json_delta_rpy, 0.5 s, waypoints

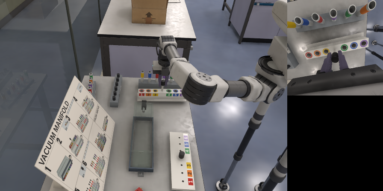R 637 -194 107, -1 0 -100, -100 -6 1, 19. Base. Camera 724 775 827, 1 -77 -64, -100 -3 3

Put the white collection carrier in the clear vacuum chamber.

{"arm": {"position": {"x": 13.7, "y": 28.0, "z": 105.8}, "rotation": {"roll": 0.2, "pitch": -0.4, "yaw": 8.8}, "grip": 0.00}, "base": {"forward": -0.6, "left": 0.2, "turn_left": 0.0}}
